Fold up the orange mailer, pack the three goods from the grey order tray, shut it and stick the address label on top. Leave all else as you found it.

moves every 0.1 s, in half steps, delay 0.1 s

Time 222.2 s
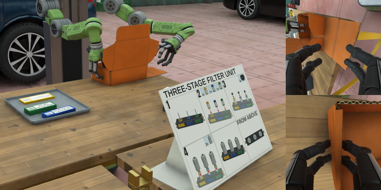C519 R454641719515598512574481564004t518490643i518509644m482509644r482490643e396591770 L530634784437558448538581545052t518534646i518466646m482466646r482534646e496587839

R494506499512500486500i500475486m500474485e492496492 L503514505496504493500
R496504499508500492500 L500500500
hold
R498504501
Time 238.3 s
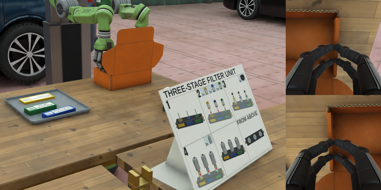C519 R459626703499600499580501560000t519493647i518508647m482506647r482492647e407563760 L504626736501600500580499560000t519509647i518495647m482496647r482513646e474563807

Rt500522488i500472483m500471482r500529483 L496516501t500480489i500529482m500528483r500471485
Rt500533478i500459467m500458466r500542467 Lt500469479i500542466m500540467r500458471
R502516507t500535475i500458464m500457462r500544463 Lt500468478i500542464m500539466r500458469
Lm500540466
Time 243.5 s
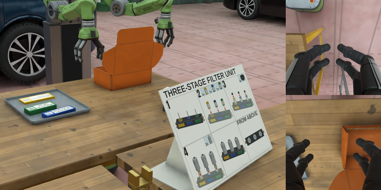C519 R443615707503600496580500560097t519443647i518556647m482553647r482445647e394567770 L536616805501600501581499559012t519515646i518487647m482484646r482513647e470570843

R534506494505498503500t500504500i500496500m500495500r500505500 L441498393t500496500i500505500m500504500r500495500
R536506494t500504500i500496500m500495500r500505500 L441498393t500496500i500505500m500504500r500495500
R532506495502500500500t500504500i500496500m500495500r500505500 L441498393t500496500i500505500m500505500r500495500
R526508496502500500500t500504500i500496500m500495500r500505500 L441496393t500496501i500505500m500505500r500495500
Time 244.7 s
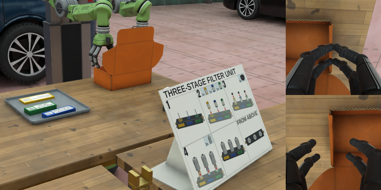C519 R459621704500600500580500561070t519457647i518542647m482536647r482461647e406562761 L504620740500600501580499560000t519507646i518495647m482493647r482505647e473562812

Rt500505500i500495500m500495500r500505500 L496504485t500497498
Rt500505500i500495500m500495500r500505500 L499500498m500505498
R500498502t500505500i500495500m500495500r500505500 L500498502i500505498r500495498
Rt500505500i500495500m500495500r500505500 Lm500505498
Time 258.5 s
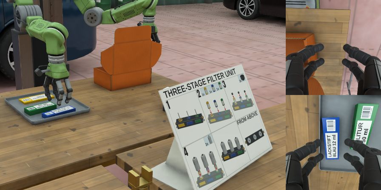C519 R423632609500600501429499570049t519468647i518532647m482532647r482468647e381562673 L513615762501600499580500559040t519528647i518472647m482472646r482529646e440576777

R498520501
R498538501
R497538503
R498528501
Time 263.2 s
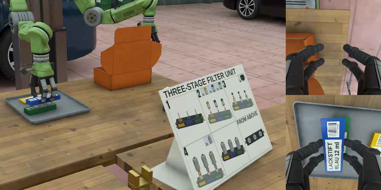C519 R405634616500600500430501572038t519474646i518528646m482527646r482473646e370571684 L513615762501600499580500559040t519528647i518472647m482472646r482529646e440576777

R485530504
R491520502t500510497i500485496m500484496r500515496
R495508503t500503499i500495499m500495499r500505499
Rt500499500i500501500m500501500r500499500
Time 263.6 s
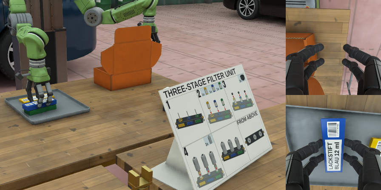C519 R403639617500600501431500572039t519473646i518528646m482527647r482473646e368573686 L513616761501600499580500559040t519528647i518472647m482472646r482529646e440576777

Rt500499500m500501500r500499500
Rt500499500i500502500m500502500r500499500
Rt500498500i500502500m500502500r500498500
Rt500495500i500506500m500506500r500495500
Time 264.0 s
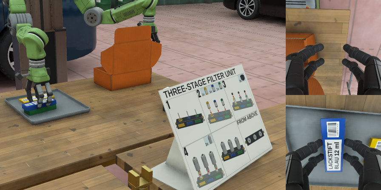C519 R402639617500600500431500572043t519471646i518530646m482530647r482471647e368573686 L513615762501600499580500559040t519528647i518472647m482472646r482529646e440576777

Rt500489500i500511500m500511500r500489500
Rt500489500i500511500m500511500r500489500
Rt500492500
hold
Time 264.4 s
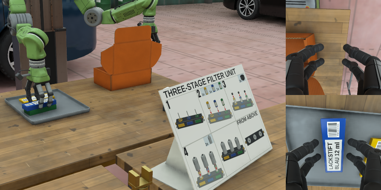C519 R402639617500600501431500572064t519460646i518540646m482539647r482461647e368573686 L513615762501600499580500559040t519528647i518472647m482472646r482529646e440576777

Ri500501500
hold
R500502502
R500506502
R498516501
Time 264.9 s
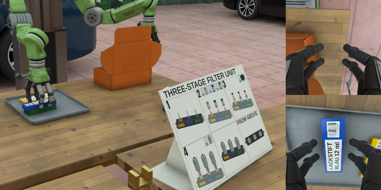C519 R402640617500600501431500572067t519459646i518542646m482542647r482459647e368573686 L513615762501600499580500559040t519528647i518472647m482472646r482529646e440576777

R498524500
R500520500
R500510500
hold
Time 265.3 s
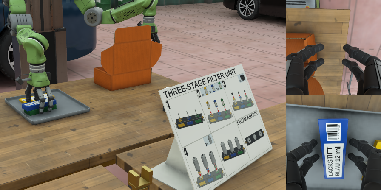C519 R402644617500600501431499572067t519459646i518542646m482542647r482459647e368573686 L513615762501600499580500559040t519528647i518472647m482472646r482529646e440576777

hold
Rt500503500i500497500m500497500r500503500
Rt500508500i500492500m500492500r500508500
Rt500512500i500488500m500488500r500512500
Rt500512500i500488500m500488500r500512500
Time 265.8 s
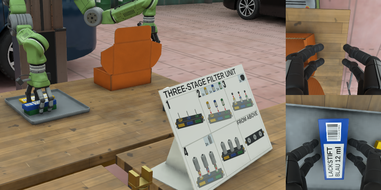C519 R402644617500600500431500572059t519463646i518538646m482537647r482463647e368574686 L513615762501600499580500559040t519528647i518472647m482472646r482529646e440576777

Rt500507500i500493500m500493500r500507500
Rt500504499i500494499m500494499r500506499
Rt500508498i500487497m500486497r500512497
Rt500513496i500479494m500479494r500520494
R498496501t500513496
R498486501
R498472501i500481495
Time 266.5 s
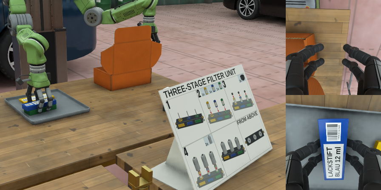C519 R402644617500600501431500572043t519471646i518530646m482529647r482471646e368574686 L513615762501600499580500559040t519528647i518472647m482472646r482529646e440576777

R500446502
R500428502
R500446502e501496496
R498478501500500500500e501502496
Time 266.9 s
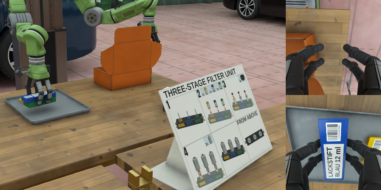C519 R402634617500600500431500572043t519471646i518530646m482529647r482471646e368572687 L513615762501600499580500559040t519528647i518472647m482472646r482529646e440576777

Re501500496
hold
R497500505
R487504538500502500500
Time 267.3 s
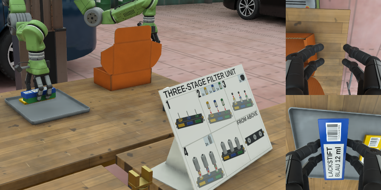C519 R402632617500600500431500572043t519471646i518530646m482529647r482471646e368573686 L513615762501600499580500559040t519528647i518472647m482472646r482529646e440576777

R477506571500504500500
R469508587500506500500
R468508591500506500500
R468510589502506500500
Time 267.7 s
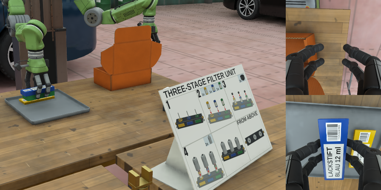C519 R398633629500600500433500574043t519471646i518530646m482529647r482471646e362577698 L513615762501600499580500559040t519528647i518472647m482472646r482529646e440576777

R472512582502504500500
R479524561
R487534536502502500500
R491532520
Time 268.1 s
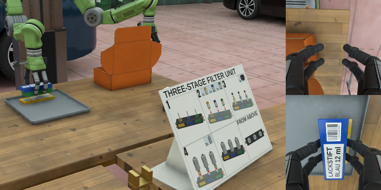C519 R392636646500600500435500576043t519471646i518530646m482529647r482471646e355580713 L513615762501600499580500559040t519528647i518472647m482472646r482529646e440576777

R493522513t500510497i500486496m500486496r500514496
R496510507t500503499i500495499m500495499r500505499
Rt500499500i500501500m500501500r500499500
Rt500499500i500501500m500501500r500499500
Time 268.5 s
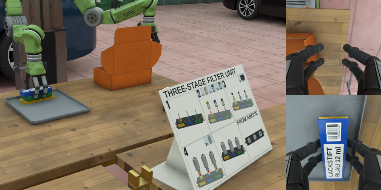C519 R391642648500600500435500576044t519471646i518530646m482530647r482470646e354581716 L513615762501600499580500559040t519528647i518472647m482472646r482529646e440576777

Rt500498500i500502500m500502500r500498500
Rt500498500i500502500m500502500r500498500
Rt500494500i500506500m500506500r500494500
Rt500492500i500508500m500509500r500492500
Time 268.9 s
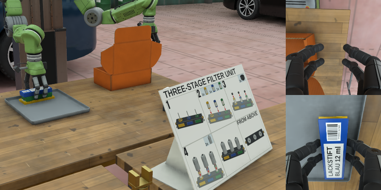C519 R391642649500600500435500576048t519468646i518532646m482532647r482468646e354581716 L513615762501600499580500559040t519528647i518472647m482472646r482529646e440576777

hold
Rt500496500r500495500
Rm500502500
hold
